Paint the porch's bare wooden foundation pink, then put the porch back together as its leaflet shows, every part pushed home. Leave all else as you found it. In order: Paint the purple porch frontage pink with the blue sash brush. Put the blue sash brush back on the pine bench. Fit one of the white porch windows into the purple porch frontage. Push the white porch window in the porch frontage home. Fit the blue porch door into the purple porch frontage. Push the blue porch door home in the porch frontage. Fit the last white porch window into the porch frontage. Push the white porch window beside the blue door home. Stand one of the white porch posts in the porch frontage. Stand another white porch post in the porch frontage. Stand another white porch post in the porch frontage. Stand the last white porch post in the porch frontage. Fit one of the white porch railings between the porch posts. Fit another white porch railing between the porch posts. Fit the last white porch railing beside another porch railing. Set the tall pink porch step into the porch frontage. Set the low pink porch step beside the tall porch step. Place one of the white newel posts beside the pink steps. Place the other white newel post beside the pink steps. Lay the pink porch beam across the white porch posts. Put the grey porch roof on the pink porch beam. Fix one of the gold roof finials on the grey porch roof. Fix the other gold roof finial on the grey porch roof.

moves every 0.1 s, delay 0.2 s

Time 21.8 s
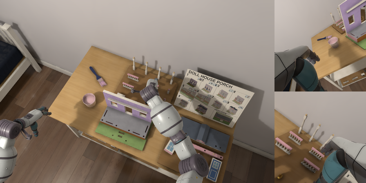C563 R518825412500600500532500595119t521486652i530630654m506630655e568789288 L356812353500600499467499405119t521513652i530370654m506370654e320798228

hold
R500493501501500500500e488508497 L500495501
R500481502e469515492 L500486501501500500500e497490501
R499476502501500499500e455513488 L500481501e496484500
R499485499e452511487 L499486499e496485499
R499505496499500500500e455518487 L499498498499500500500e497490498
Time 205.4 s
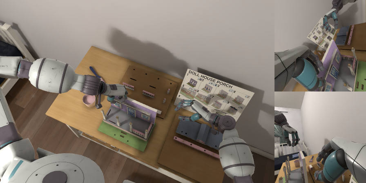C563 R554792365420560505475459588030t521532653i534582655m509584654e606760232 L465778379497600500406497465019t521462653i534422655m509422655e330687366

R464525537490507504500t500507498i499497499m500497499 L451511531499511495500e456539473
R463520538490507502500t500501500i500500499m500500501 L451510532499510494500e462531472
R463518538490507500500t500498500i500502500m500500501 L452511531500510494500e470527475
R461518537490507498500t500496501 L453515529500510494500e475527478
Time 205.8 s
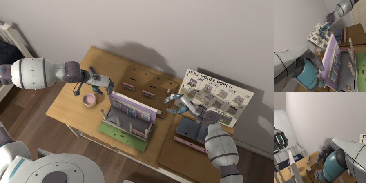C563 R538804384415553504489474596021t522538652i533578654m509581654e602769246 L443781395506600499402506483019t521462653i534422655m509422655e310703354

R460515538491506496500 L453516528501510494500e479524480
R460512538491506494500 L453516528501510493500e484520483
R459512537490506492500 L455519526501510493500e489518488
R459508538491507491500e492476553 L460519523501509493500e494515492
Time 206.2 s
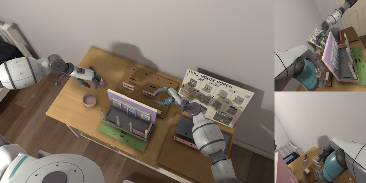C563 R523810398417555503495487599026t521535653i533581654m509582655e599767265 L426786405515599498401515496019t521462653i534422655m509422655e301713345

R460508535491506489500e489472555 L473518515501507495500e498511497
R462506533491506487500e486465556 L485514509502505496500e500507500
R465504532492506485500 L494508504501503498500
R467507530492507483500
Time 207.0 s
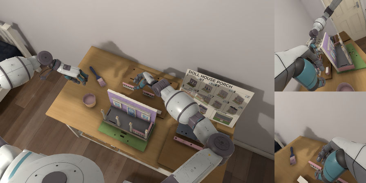C563 R492818425441581498514513598026t521535653i533581654m509582655e583748309 L411795414526597496404526510019t521462653i534422655m509422655e299718343

R482509515496506480500e467488537
R485511512496506480500e465491534
R487513509497505480500e464492531
R489515507498505480500e463493529
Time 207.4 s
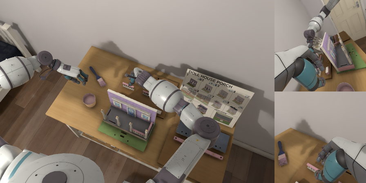C563 R485823432464593495526515595026t521535653i533581654m509582655e569743325 L411795414525597496404526510019t521462653i534422655m509422655e299719343

R491517504498505480500
R493517503498505481500
R496514502499504485500
R498510501499502489500
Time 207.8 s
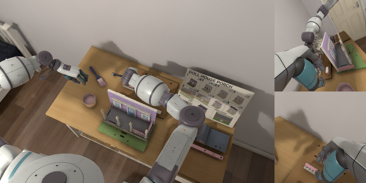C563 R481830435491599493537510592026t521535653i533581654m509582655e554741336 L411795414525597497404526510019t521462653i534422655m509422655e299718343

R500506500500501493500
R499502499
hold
hold
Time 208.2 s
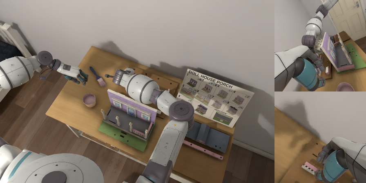C563 R481834436504600493541505591026t521535653i533581654m509582655e549742339 L411795414526597497404526510019t521462653i534422655m509422655e299718343

hold
Re498489504
Re495477508
R499499500e492470509
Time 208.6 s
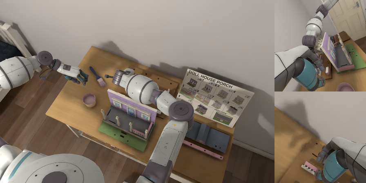C563 R481834435504600493541505591026t521535653i533581654m509582655e548740339 L411795414525597497404526510019t521462653i534422655m509422655e299719343

Re490470509
Re489470508
Re487471508
Re489477506 L500500500
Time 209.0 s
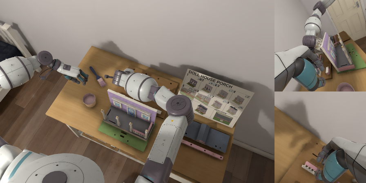C563 R481834435504600493541505591026t521535653i533581654m509582655e544728343 L411795414526597497404526510019t521462653i534422655m509422655e299719343

hold
R500500500
hold
hold
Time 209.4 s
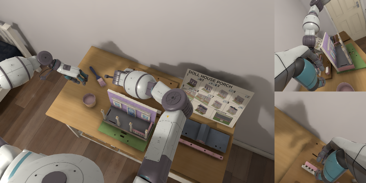C563 R481834435504600493541505591026t521535653i533581654m509582655e542722345 L411795414526597497404526510019t521462653i534422655m509422655e299719343

hold
R500506500
R500511500t500502500i500499500m500497499e502515499
R500515500t500501500i500501500m500499499e504525497
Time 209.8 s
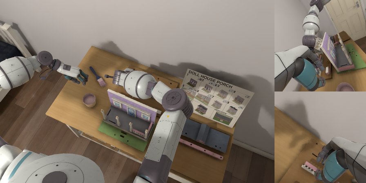C563 R481834435504600493541505591026t521535653i533581654m509582655e542723344 L411795414525597497404526510019t521462653i534422655m509422655e299718343

R501515501t500506499i500498500m500497499e505527496
R501512500500500500500t500501500i500499500m500499500e502519497
R500510499i500499500m500500501
R500505500t500507498i500497499m500497499
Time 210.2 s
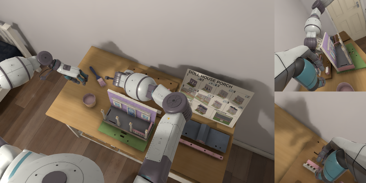C563 R481841435504600492541506591021t522538653i533580654m509579654e543732343 L411795414525597497404526510019t521462653i534422655m509422655e299719343

Rt500500501i500499500m500499500
Rt500501500m500499500
Rt501505499i500497499m500497499
Rt500501500i500498500m500498500
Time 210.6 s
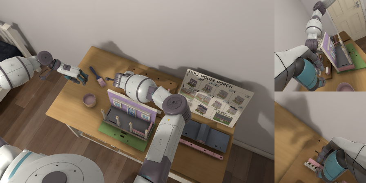C563 R481842435504600492541505591018t521540653i533578654m509578654e543733343 L411795414526597497404526510019t521462653i534422655m509422655e299719343

Rt500502501i500497501m500496501
Ri500498501m500497501
Rt500503500i500495500m500495500
Rt500505500i500494500m500495500
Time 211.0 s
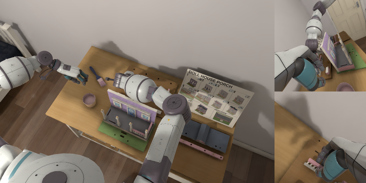C563 R481842435504600492541505591012t522542653i534575655m509574655e543733343 L411795414526597497404526510019t521462653i534422655m509422655e299719343

Ri500495500m500495500
Rt500501499i500499499m500499499
Rt500509497i499497498m500497498
Rt501516494i499494497m499494496
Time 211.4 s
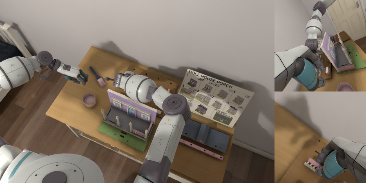C563 R481842435504600492541505591007t522543654i534571655m509570655e543733343 L411795414526597497404526510019t521462653i534422655m509422655e299719343

R500499500t502519493i498491497m499492496
R500496500
R500493500t502517494m499491496
R500491500
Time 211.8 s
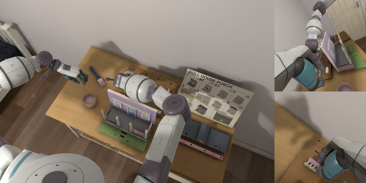C563 R481842435504600492541505591005t522546653i533571654m509571654e543733343 L411795414526597497404526510019t521462653i534422655m509422655e299719343

R500490500
R499489500
R500489500
R500493500
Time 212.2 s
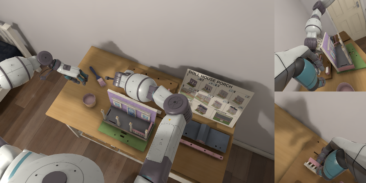C563 R481837435504600493541505591005t522546652i533571654m509570654e544731343 L411795414526597497404526510019t521462653i534422655m509422655e299719343

hold
hold
hold
R500491498500500499500e500491501
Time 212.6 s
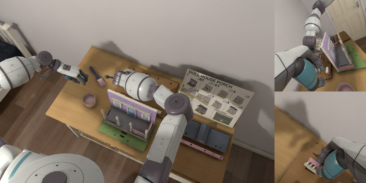C563 R481835435504600492541505591005t522546652i533571654m509570654e545730343 L411795414525597497404526510019t521462653i534422655m509422655e299719343

R499481494e503484500
R496469488500500499500e508477498
R494462481500500499500e510474496
R493456477e512471494
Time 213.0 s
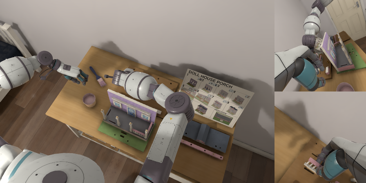C563 R481830434505600493541505591005t522546652i533571654m509570654e546724342 L411795414526597497404526510019t521462653i534422655m509422655e299719343

R492453475500501499500e511468493
R491455473e510469494
R491455472499500499500e509470493
R490455472e508470492
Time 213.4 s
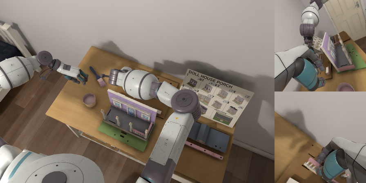C563 R477809422506600494542503591005t522546652i533571654m509570654e552711339 L411795414526597497404526510019t521462653i534422655m509422655e299719343

R489453472e506469492
R489456470499500499500e506471492
R489457470e505472492
R488457469t501516495e503472491
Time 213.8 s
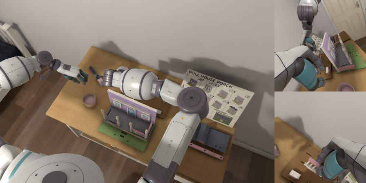C563 R473790410507600494542502591005t522546652i533571654m509570654e555698336 L411795414526597496404526510019t521462653i534422655m509422655e299719343

R486458467499500500500e502473491
R485462464e500474492
R483468461500500500500e498477494
R481478458e495482497
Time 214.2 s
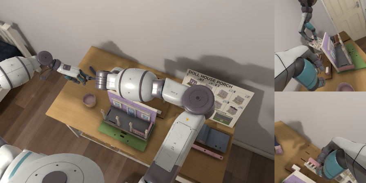C563 R468774398508600495541501591005t521546653i533571654m509570654e556687332 L411795414526597497404526510019t521462653i534422655m509422655e299719343

R480490457500499500500e492489501
R481509458e489500506
R482524460e487509511
R484535465499499500500e485516514
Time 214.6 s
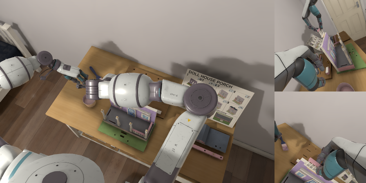C563 R461767380507600497541500591005t521546653i533571654m509570654e554682332 L411795414525597497404526510019t521462653i534422655m509422655e299719343

R486544470500499500500e485524517
R489547476e485528517
R491549479e486530516
R494550483499500501500e487533513
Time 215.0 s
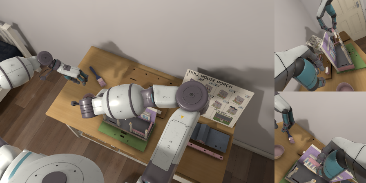C563 R454783366507600497540500592005t521546653i533571654m509570654e547691338 L411795414525597497404526510019t521462653i534422655m509422655e299719343

R496551486500499501500e489535511
R498552491e490536510
R500553496e492537508
R502550502501500501500e502546502
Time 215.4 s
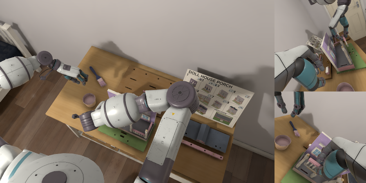C563 R452804359507600497539500592005t521546653i533571654m509570654e542706344 L411795414525597497404526510019t521462653i534422655m509422655e299719343

R505544507e511551496
R506534508e515546492
R505522508e514536491
R503509506e510520493
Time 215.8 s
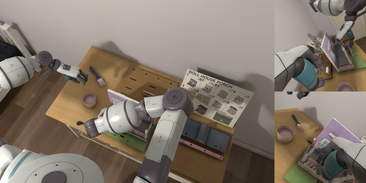C563 R453826361506600497539500592005t521546653i533571654m509570654e544726343 L411795414525597497404526510019t521462653i534422655m509422655e299719343

R501503501e505508497
hold
hold
R502502504
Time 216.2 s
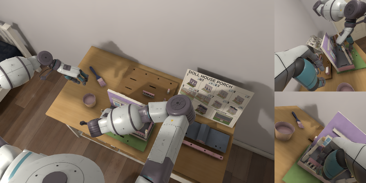C563 R454829362506600498539500592005t521546653i533571654m509570654e547731341 L411795414525597497404526510019t521462653i534422655m509422655e299718343

R503503507
R504502508
R503501508
R503500507
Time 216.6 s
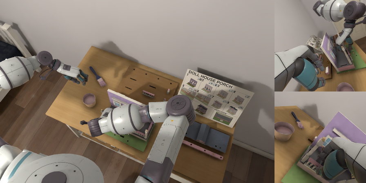C563 R455829364506600498539500592005t521546653i533571654m509570654e548731341 L411795414525597497404526510019t521462653i534422655m509422655e299718343

R502501506
R502501503
R501502501
R500503500
